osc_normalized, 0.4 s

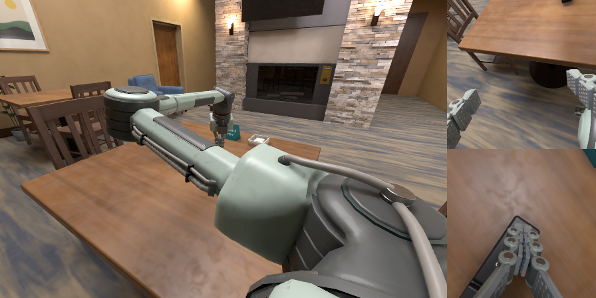R 499 -693 44, 26 -30 -92, -75 -66 1, 0. L 424 37 243, 41 -68 -61, -88 -46 -8, 116. Camera 114 -78 377, 46 -78 -43, -86 -51 0

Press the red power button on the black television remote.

[-0.011, 0.006, 0.256, 0.006, 0.003, 0.000, 0.31, 0.000, 0.000, 0.000, 0.000, 0.000, 0.000, -1.00]
